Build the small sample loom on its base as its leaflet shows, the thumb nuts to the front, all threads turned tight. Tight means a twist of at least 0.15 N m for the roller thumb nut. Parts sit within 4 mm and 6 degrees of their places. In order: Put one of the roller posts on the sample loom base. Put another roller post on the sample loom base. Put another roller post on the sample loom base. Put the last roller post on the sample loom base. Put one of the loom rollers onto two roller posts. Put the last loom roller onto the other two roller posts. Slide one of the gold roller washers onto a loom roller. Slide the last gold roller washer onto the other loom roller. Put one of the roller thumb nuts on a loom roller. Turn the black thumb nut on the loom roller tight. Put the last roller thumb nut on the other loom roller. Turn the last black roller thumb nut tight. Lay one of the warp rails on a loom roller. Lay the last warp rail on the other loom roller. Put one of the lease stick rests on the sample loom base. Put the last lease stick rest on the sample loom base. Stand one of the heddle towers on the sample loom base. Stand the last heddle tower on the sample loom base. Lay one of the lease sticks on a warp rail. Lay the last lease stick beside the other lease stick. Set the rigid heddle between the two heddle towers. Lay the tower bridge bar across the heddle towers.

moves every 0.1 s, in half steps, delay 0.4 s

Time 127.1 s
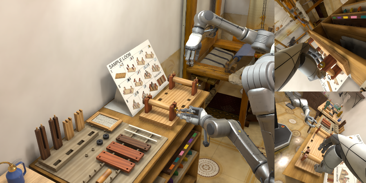C531 R570682627505600506443508418045t514521634i526584635m506581635r490543572e658652621 L546711541413512547451480415036t514475634i526423635m507423636r489456568e620705423

Rt501512498i499493499m500493498r500500497 L423490484503472458500i500501500e437528538
Rt500501500i500499500m500499500r499500500 L422488498503472458500
Ri500501500m500501500r500500501 L419488506503472458500
Rt499494501 L418488510503474458500
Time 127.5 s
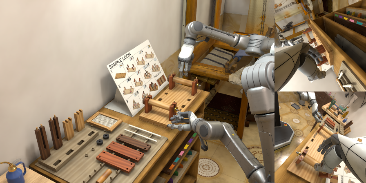C531 R564694623505600507448509415040t514522634i526579635m506579635r490543572e653656617 L531712528412536532465496406036t514475634i526423635m507423636r489456571e610705418

L418488510503474456500
R502498498 L420488510503474456500
L418486510503474458500e404506579
L416486510501474458500e406498579
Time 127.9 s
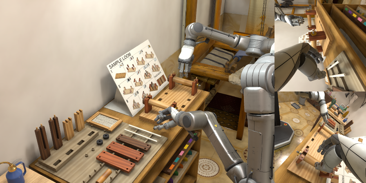C531 R564695623505600507448509415038t514524634i525578635m506578635r489543571e653656618 L513711528423562517484507401036t514475634i526424635m507423636r489456571e593711430

L416488508501474458500e406488575
L416488508503474458500e409482569
R502498498 L416490508503474458500
L415490506503474458500
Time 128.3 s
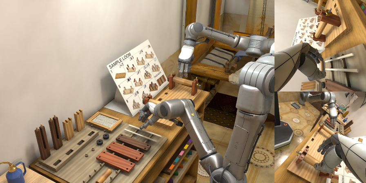C531 R564695623505600507448509415039t514523634i525578635m506578635r489543571e653656618 L496710530444583506506511401036t514475634i526424635m507423636r489456571e572712445

L413494503503474460500
L406506494505476462500
L405520484504478468500
L420526480503484476500
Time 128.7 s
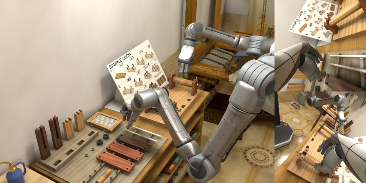C531 R564695623505600507448509415039t514523634i525578635m506578635r489543571e653656618 L479710531473596500527507404036t514475634i526424635m507423636r489456571e553707459

L444522481501490488500
L471512488500496496500
hold
L502498498
